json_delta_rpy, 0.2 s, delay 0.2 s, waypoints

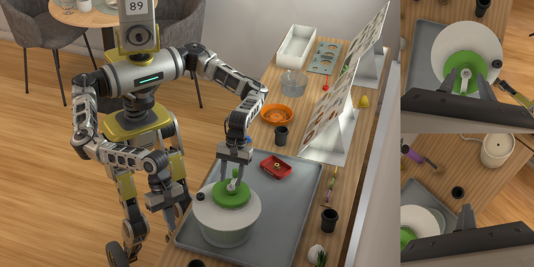R 667 -198 220, 39 1 -92, 4 -100 0, 0. L 566 75 201, 21 -25 -95, -78 -63 -1, 46. Base. Camera 1714 -675 1461, -69 38 -61, 49 87 -1

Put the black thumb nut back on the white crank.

{"right": {"position": {"x": 0.0, "y": 0.3, "z": -0.5}, "rotation": {"roll": 0.0, "pitch": 0.4, "yaw": 0.2}}, "left": {"position": {"x": -6.3, "y": -12.6, "z": 8.1}, "rotation": {"roll": 4.1, "pitch": 1.6, "yaw": -11.4}, "grip": 0.38}, "base": {"forward": -0.2, "left": 0.0, "turn_left": 0.0}}
